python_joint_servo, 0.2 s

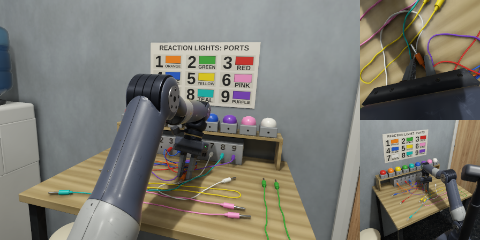R joints 5 44 53 4 102 -168, 548 -29 838, -33 10 -94, 29 96 0, 24. Torso joints 285. Base. Camera -175 -219 1175, 94 28 -20, 29 -96 3
arm.servo_j([0.093, 0.774, 0.927, 0.076, 1.782, -2.934])
arm.gripper.move(0.024)
torso.move(0.285)
base.move(0.000, 0.000, 0.000)

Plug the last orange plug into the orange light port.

arm.servo_j([0.094, 0.774, 0.929, 0.077, 1.781, -2.934])
arm.gripper.move(0.000)
